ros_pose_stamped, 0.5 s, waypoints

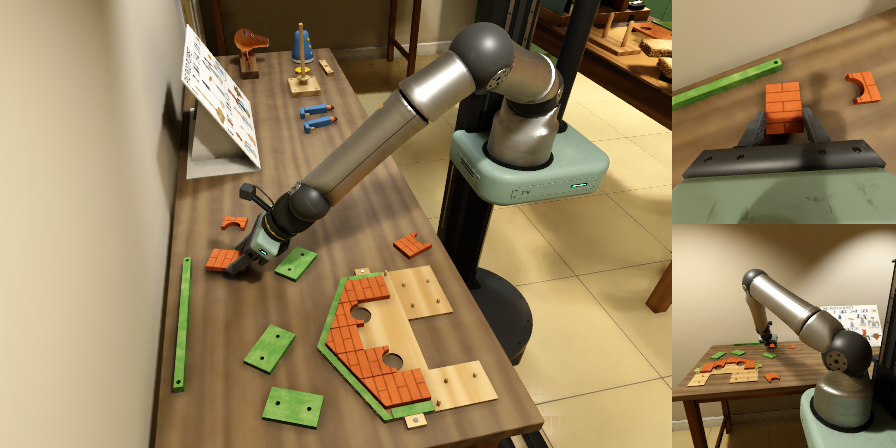R 198 -688 27, -23 -66 -72, -94 33 0, 52. Base. Camera 926 -638 690, -76 16 -63, 21 98 0
pose: {position: {x: 0.1978, y: -0.6880, z: 0.0275}, orientation: {x: 0.537, y: -0.755, z: 0.217, w: 0.308}}
gripper: {position: 0.0521}
base: {forward: 0.0000, left: 0.0000, turn_left: 0.000}

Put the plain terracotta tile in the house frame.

pose: {position: {x: 0.2329, y: -0.6472, z: 0.0595}, orientation: {x: 0.557, y: -0.742, z: 0.224, w: 0.299}}
gripper: {position: 0.0421}
